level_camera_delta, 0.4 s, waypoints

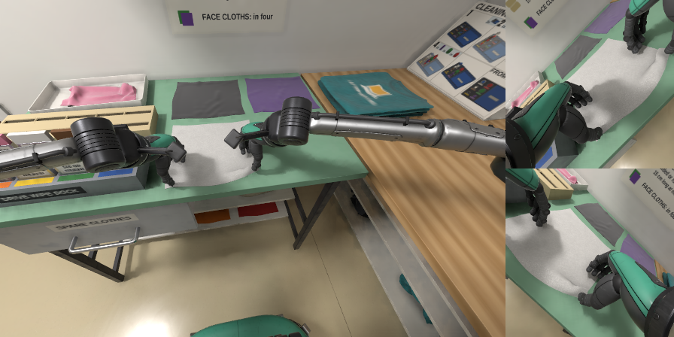R 7 392 367, -7 100 2, -42 -5 91, 46, tips 15 16 125, 21 78 126, 4 77 125, -13 78 122, -27 81 110. L -180 397 326, 5 100 5, -9 6 -99, 57, tips 15 -10 124, 21 -83 125, 3 -82 125, -13 -84 122, -27 -85 109. Base. Head -10 38. Camera 1218, 3 76 64, 100 -4 0

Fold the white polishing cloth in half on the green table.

R500511500501500501488t500510499i500493499m500497499r500498500l500497500 L500507500500500500500t500499500i500500500m500500500r500500500l499500501 B500500500 E499500
